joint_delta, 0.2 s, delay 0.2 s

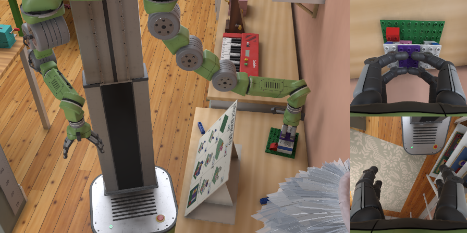R joints -22 -61 22 131 37 -112 -31, 158 -165 851, 0 0 -100, 0 100 0, 126, tips 18 -74 147, 18 74 147, -18 74 147, -18 -74 147. L joints 79 31 8 43 149 100 42, 183 708 786, 0 0 -100, -87 49 0, 4, tips 19 12 130, 18 -8 131, -18 -9 131, -18 6 131. Torso joints 777. Base. Camera 1374 14 2109, -72 12 -68, 18 98 -2

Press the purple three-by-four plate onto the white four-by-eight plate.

Rt500500500i500500500r500500500 L500504495496503493503496t500493500i500504500m500504500r500499500 B500500500
